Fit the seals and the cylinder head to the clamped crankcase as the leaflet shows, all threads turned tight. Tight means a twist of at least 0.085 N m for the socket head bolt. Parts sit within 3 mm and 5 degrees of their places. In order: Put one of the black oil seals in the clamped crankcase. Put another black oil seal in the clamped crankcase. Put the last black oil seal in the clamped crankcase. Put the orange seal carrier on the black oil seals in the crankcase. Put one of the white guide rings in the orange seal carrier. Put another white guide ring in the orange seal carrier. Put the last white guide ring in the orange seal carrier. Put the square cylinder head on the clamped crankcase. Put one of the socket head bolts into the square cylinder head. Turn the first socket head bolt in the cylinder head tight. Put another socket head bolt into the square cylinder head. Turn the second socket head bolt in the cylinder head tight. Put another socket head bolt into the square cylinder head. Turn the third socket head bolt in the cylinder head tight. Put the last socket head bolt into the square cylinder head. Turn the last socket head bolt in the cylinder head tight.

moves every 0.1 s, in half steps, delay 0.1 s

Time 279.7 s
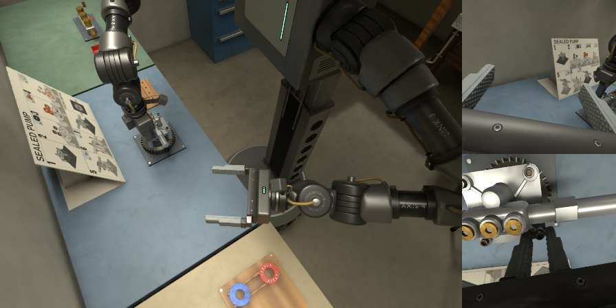C558 R432691388500600500575500434019e426599443 L490642315401507508508505600111e617615298

R501500502500374500500
R500498500500372500500
R501500502500372500500e506468489
R500498500500372500500
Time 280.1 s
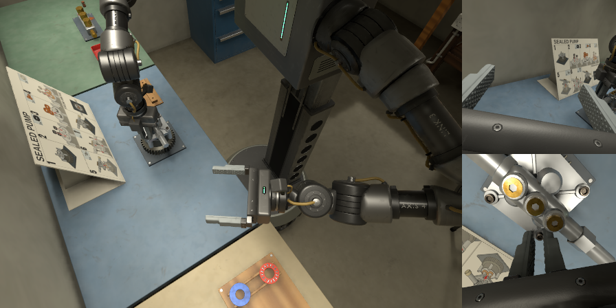C558 R432691388500600500599500517013e427592441 L490642315401507508508505600111e617615298

R500500500500374500500
R500498500500374500500e511464485
R500498500498374501500
R501498502500374500500
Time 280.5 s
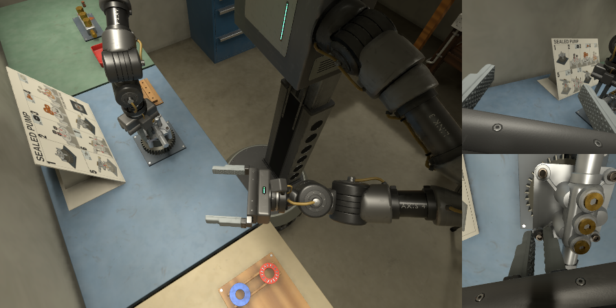C558 R432691388500600500548500587013e429585438 L490641315401507508508505600111e617615298

R501500502499372498500e503488497
R500500500499372498500e500498500
R498502501500374500500e497504503
R500500500498374501500e497504503
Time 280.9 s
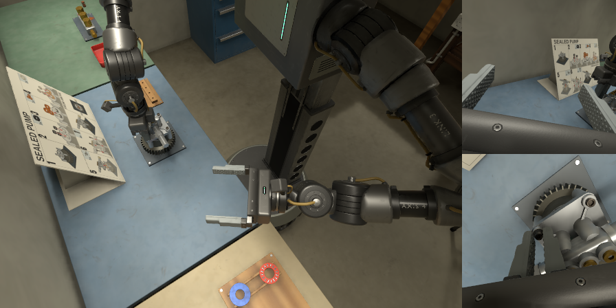C558 R432691388500600500462500592013e429584437 L490642315401507508508505600111e617615298

R500500500500374500500e497500503
R500500500500374500500e500498500
R500500500500372500500e500500500
R500498500500372500500e497500503
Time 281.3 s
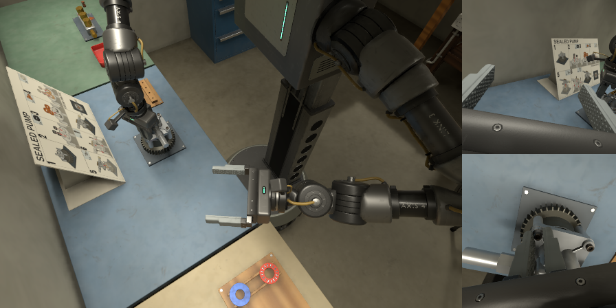C558 R432691388500600500404500528013e429584437 L490642315401507508508505600111e617614298

R501500502500374500500e500498500
R500500500500374500500e500496500
R500500500500374500500e500498500
R499500503499372498500e500498500
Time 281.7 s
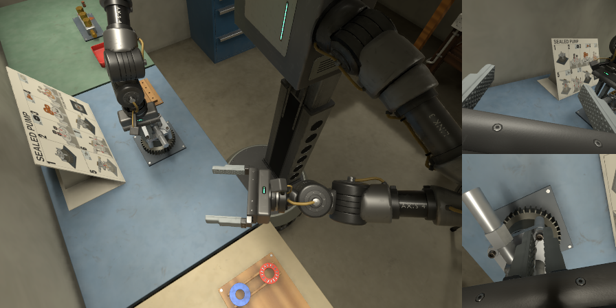C558 R433691388500600500418500443013e429584437 L490642315401507508508505600111e617615298

R499500503499372498500e500498500
R500500500500372500500
R502500499500392500487
R502498499500438500500
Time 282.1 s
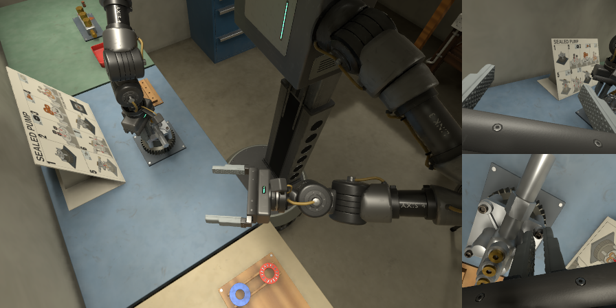C558 R432691388500600500493500400013e431581436 L490641315401507508508505600111e617615298

R500498500500480500500
hold
R501500502500518500500
R501500502500564500500
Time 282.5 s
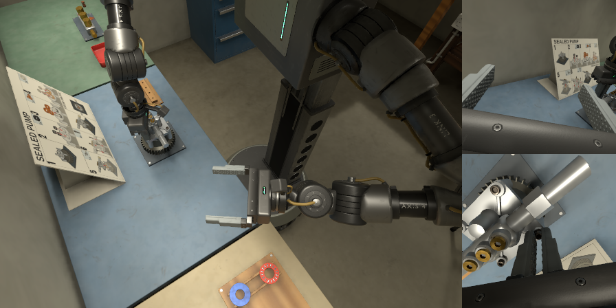C558 R432691388500600500509500400009e431581436 L490641315401507508508505600111e617615298

R500500500500606500500
R500500500500624500500
R500500500500626500500
R500500500500626500500
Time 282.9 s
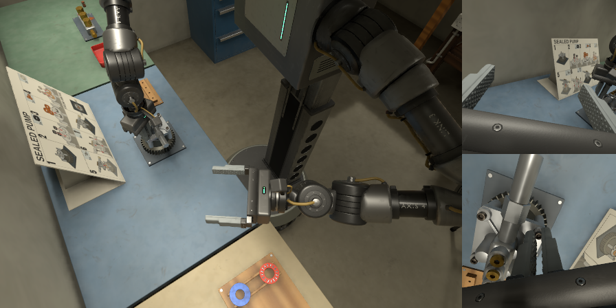C558 R433691388500600501441500419009e428587439 L490641315401507508508505600111e617615298

R500500500500626500500
R500500500500626500500
R498500501500626500500
R498500501498626501500
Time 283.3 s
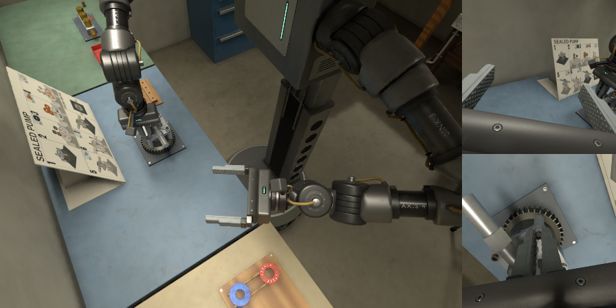C558 R433691388500600501401500485009e427592441 L490641315401507508508505600111e617615298

R498500501500628500500e496518506
R498500501500628500500e498508501
R498500501501626502500e501498497
R498500501501626502500e501498502
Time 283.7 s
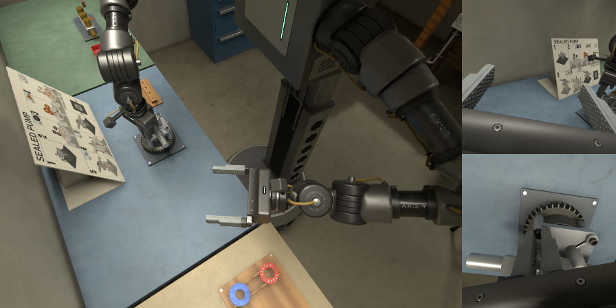C558 R433691388501600500427500568008e426597443 L490641315401507508508505600111e617615298

R498500501500628500500e499500498
R498500501500628500500e500496500
R496500502500626500500e499500498
R496500502500626500500e499498498
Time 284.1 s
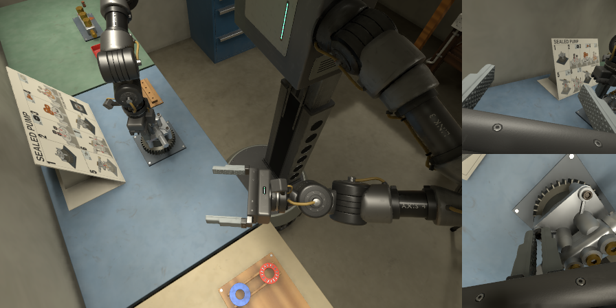C558 R433691388500600500518500598008e426597443 L490642315401507508508505600111e617615298

R496500502500628500500e499496498
R496500502500626500500e499500503
R498500501503626501500e503502497
R498500501502626499500e501502497
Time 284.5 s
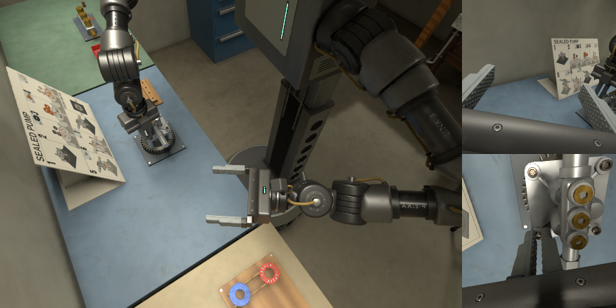C558 R433691388500600499588500547008e426597443 L490641315401507508508505600111e617615298

R498498501500626500500e499500498
R498498501500626500500e499494498
R498498501500626500500e499500503
R498498501500626500500
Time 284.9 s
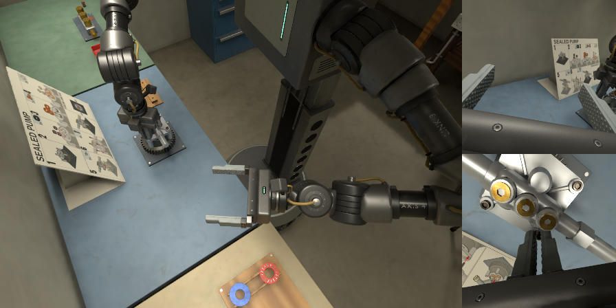C558 R433691388500600500592500461008e426597443 L490641315401507508508505600111e617615298

R498498501500608500500
R498498501500562500500
R498498501500522500500
hold
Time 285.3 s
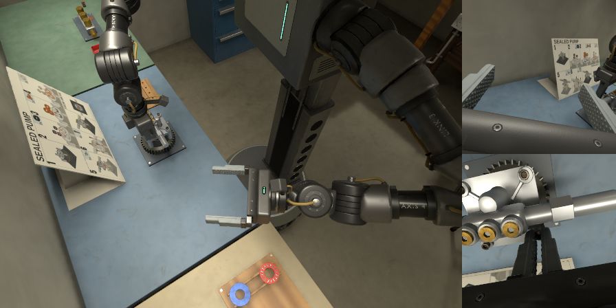C558 R433691388501600500553500415008e426601444 L490641315401507508508505600111e617614298

hold
R498498501500498500510
R498498501500498500505
hold
hold
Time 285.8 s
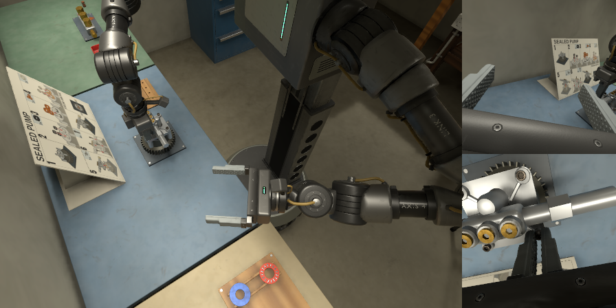C558 R433691388501600500552500415011e426601444 L490641315401507508508505600111e617615298

R501500502500496500500
R500500500500462500500e501484497
R500500500500418500500
R502500499500390500500
